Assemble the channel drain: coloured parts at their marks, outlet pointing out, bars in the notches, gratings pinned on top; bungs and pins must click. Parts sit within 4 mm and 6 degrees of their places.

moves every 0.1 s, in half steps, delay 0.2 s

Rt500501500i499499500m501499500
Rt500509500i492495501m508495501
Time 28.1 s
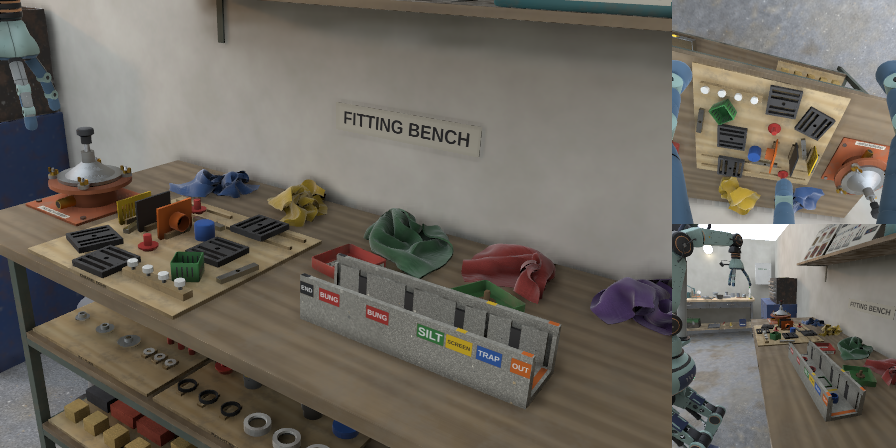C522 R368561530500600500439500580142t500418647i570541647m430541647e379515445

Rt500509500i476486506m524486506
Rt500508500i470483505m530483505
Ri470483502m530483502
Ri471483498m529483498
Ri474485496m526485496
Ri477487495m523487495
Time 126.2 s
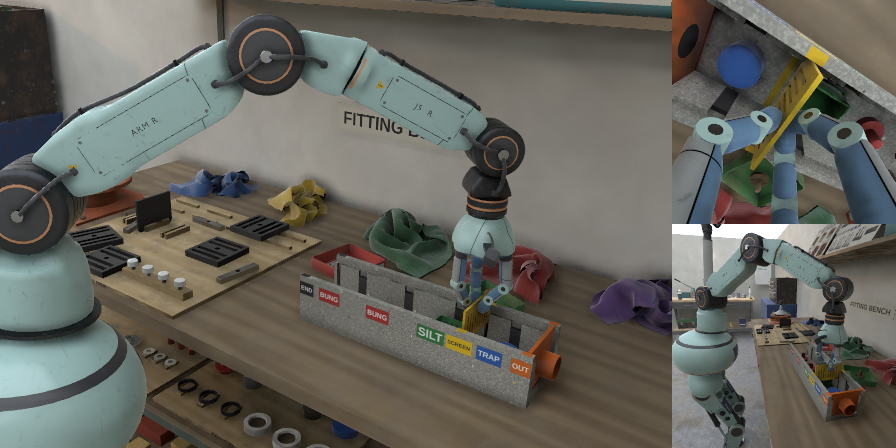C522 R558627484500600498419501558000t500490647i505504646m494504646e478528480

R500532500501500498500
R500522500
R500512500
hold
hold
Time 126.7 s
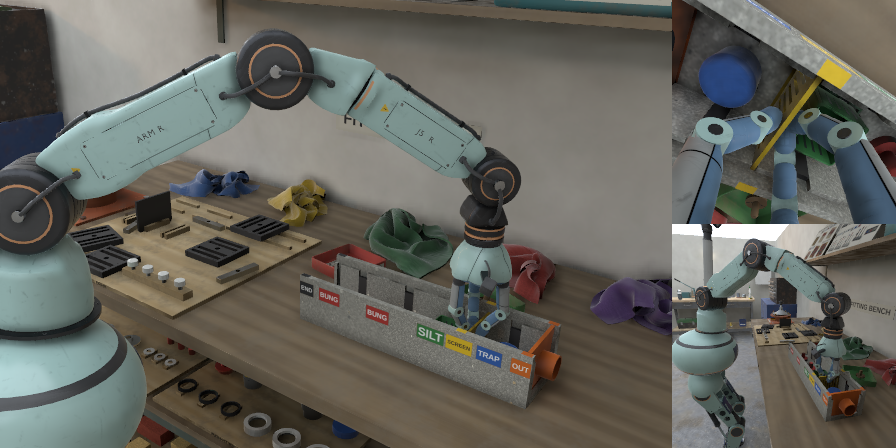C522 R558634484500600498419501558000t500490647i505504646m494504646e480532480

Rt500516490i480487485m519488485
Rt500506497i493495496m507496496
Rt500499500i501500500m499501500
Rt500497500i503502500m497502500
Rt500496500i504502500m496502500
Rt500493499i508503500m494503500
Rt500495499
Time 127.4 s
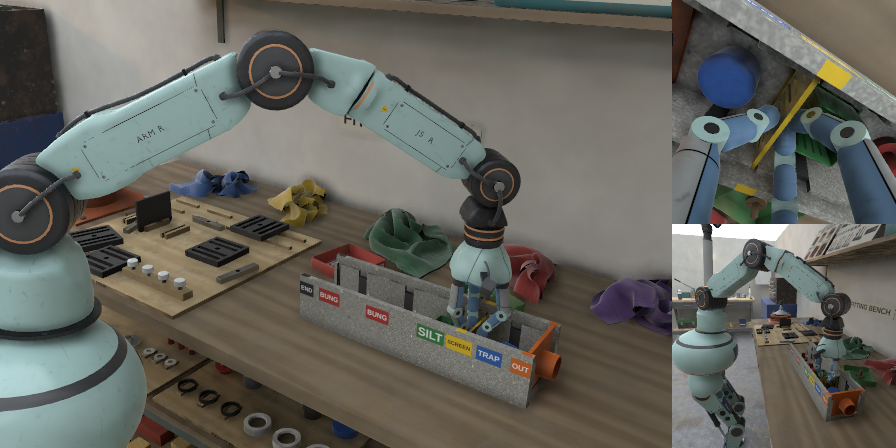C522 R558634484500600498419501558008t500485647i508507647m490506647e480532480

Rt500498500m496502500
Rt500501500
hold
Ri501500500m499500500
hold
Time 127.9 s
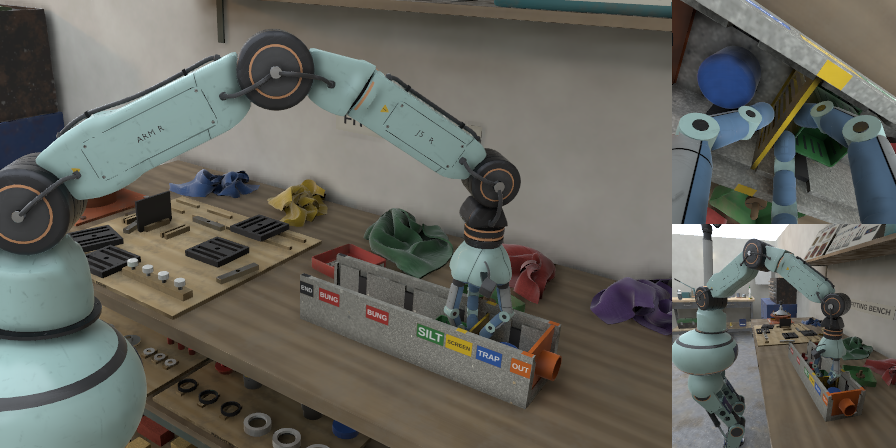C522 R558634484500600498419501558018t500483646i514509647m486509647e480532480

hold
R500490500t500498500i502501500m498501500
R497478501
R490460506
R477446518
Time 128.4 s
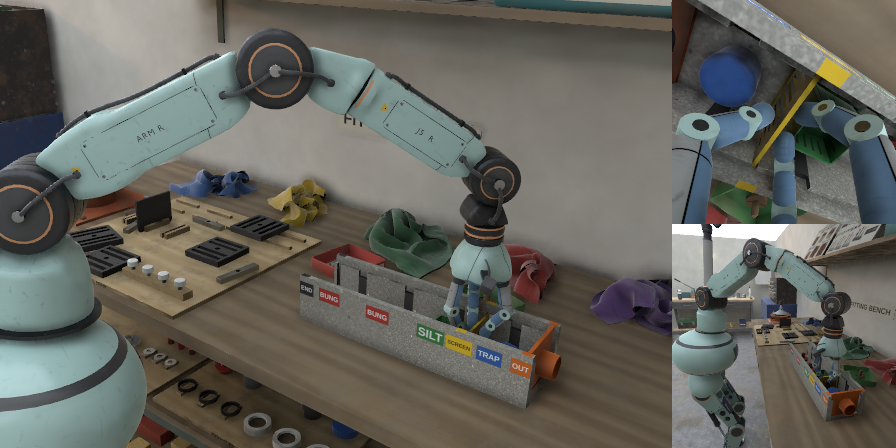C522 R558632484500600498419501558021t500481646i516509647m484509647e479530480

R455442540
R430450558
R415460569
R410470575
R406478578
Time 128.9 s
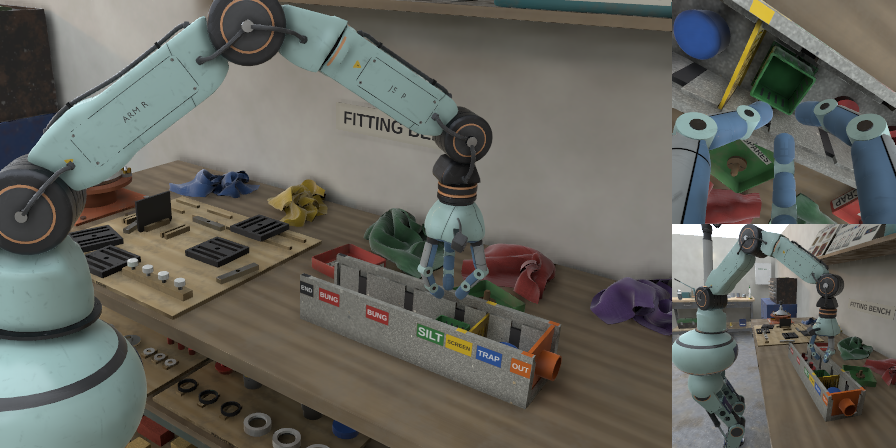C522 R541617498501600498419502558022t500481646i516510647m484510647e467514485

R405482580
R406486578
R404490579
R406492578
R406494578
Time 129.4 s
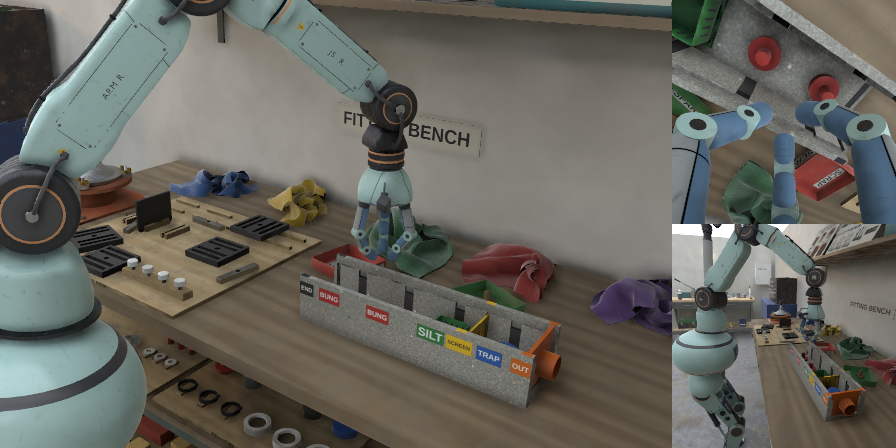C522 R517613518501600498419502558022t500481646i516510647m484510647e449502493

R406496578
R405498580
R406498578504502502500
R405498580
R405500580
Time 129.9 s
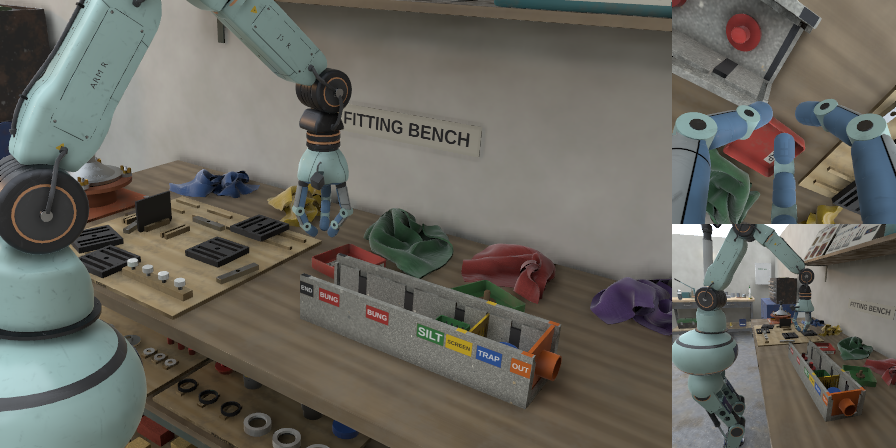C522 R491612540501600498419502559022t500481646i516510647m484510647e435496499

R406502578
R406502578
R406502578
R406502578
R405504580
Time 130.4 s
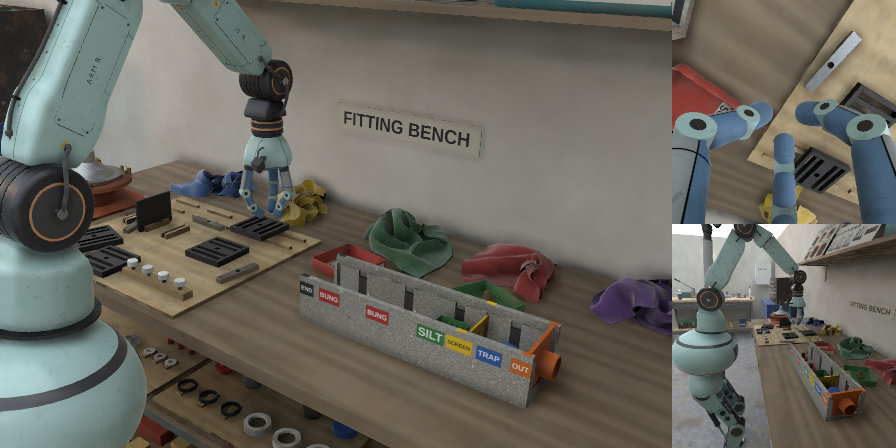C522 R465612562501600499419502559022t500481646i516510647m484510647e425495506

R404504581
R405504580
R408504579
R405504580
R406506578501502503500
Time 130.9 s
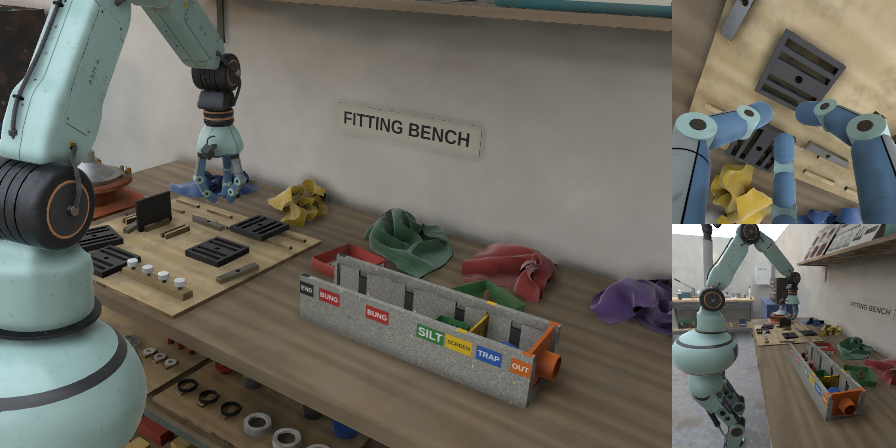C522 R436614586501600499419502559022t500481646i516510647m484510647e417499517

R406508578
R406508578
R406510578
R410514575
R414518571
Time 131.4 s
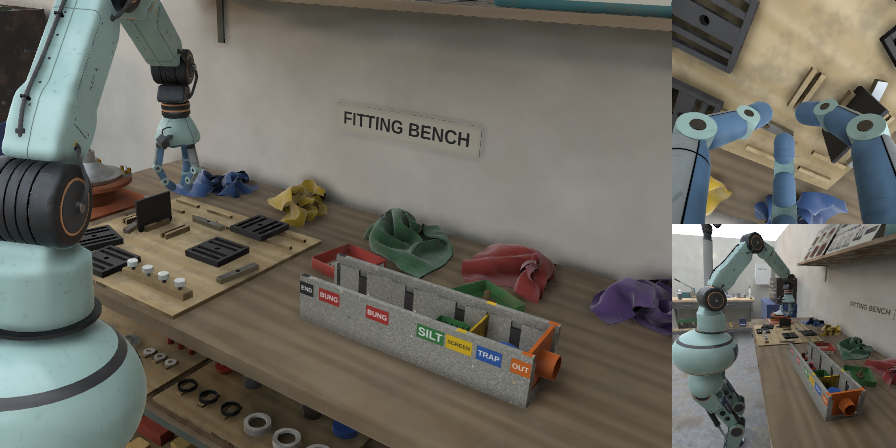C522 R410616608500600498420501560022t500481646i516510647m484510647e408508531

R433522556504500502500
R452526541
R473526522502500501500
R492524507
hold
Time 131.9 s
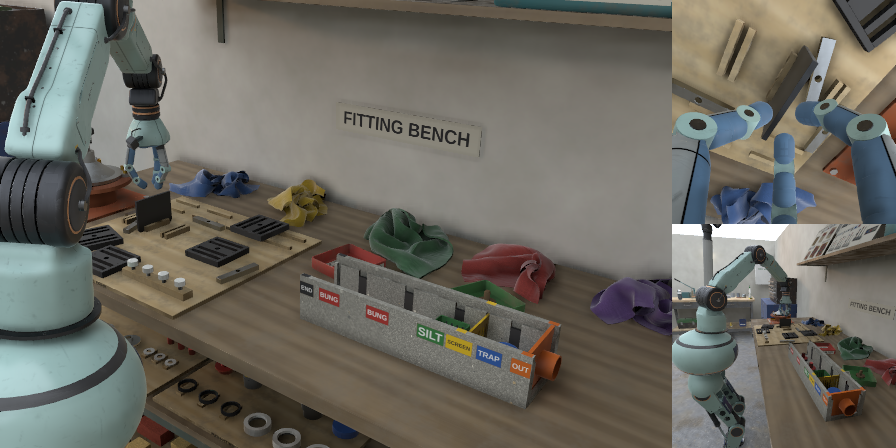C522 R397622619500600499420501560022t500481646i516510647m484510647e400519542

R501504498
hold
hold
R500508500
R500516500
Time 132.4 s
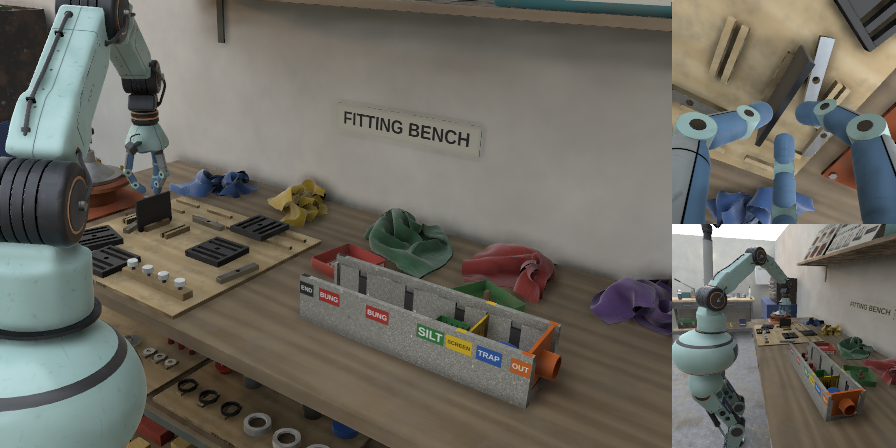C522 R396623619500600500420500560022t500481646i516510647m484510647e400520542

R500526500
R501534498
R501530498
R500520500
R500510500
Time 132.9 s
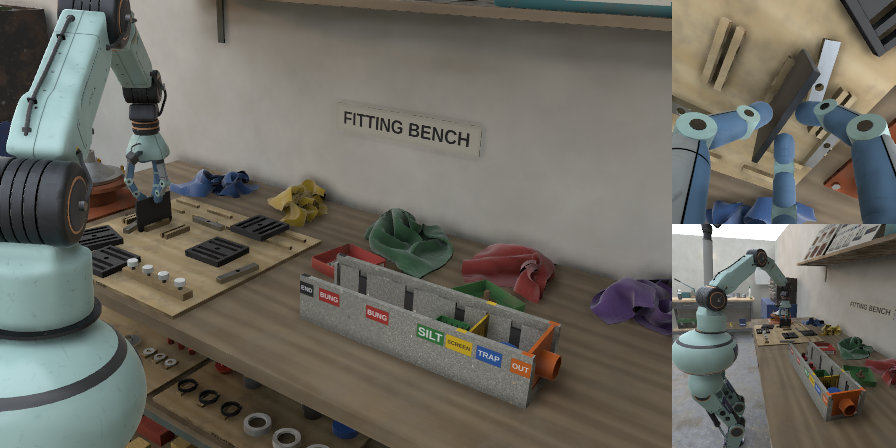C522 R396631619500600500420500560022t500481646i516510647m484510647e400522545

hold
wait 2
Rt500505500i495497500m504497500
hold
Rt500505500i495497500m504497500
Rt500505500i495497500m505497500
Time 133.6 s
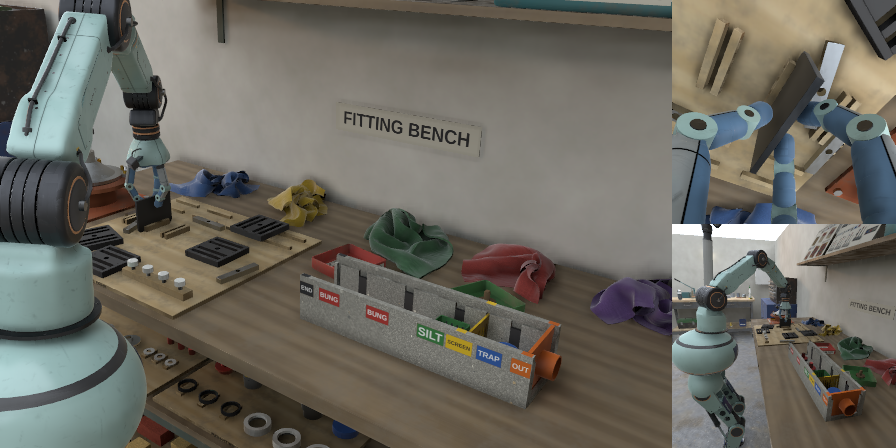C522 R396632619500600500420500560016t500484647i513508647m486508647e400523545

Rt500505500i495497500m505498500
Rt500499500i499499500m505497500
Rt500499499i500499499m506496499
Rm506496499
Rt500506497i493496496m506496496
